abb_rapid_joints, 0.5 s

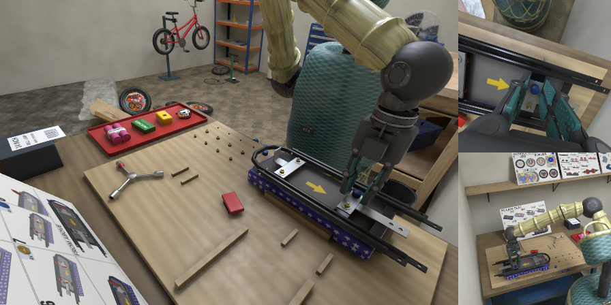R joints 141 -9 66 91 -35 -68 72, 528 328 95, 0 0 -100, -8 100 0, 29. Torso joints 404. Camera 978 428 415, -55 -62 -56, -77 64 5
MoveAbsJ [141.1,-8.6,66.2,91.1,-34.6,-68.1,72.0], vmax, fine, tool0;
g_MoveTo 29.1;
Set_torso [403.8];

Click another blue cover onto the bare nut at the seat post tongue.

MoveAbsJ [142.1,-1.2,67.4,97.3,-36.7,-69.5,66.5], vmax, fine, tool0;
g_MoveTo 28.7;
